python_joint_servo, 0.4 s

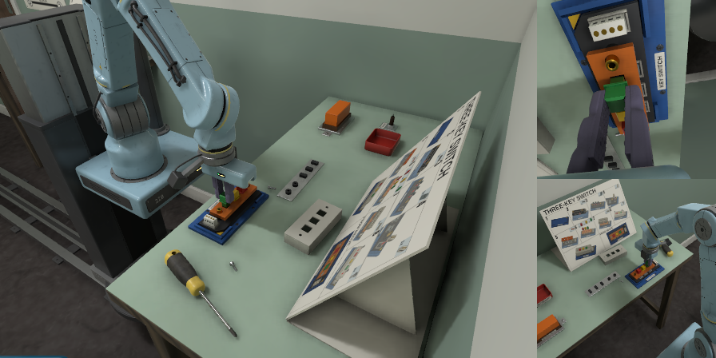R joints 21 20 10 116 -19 51 -112, 476 -98 66, -1 0 -100, -100 -1 1, 15. Torso joints 437. Camera 856 -500 513, -44 67 -61, 84 54 -2
arm.servo_j([0.372, 0.357, 0.175, 2.026, -0.330, 0.898, -1.960])
arm.gripper.move(0.015)
torso.move(0.437)

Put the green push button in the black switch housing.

arm.servo_j([0.369, 0.373, 0.173, 2.038, -0.326, 0.866, -1.945])
arm.gripper.move(0.011)
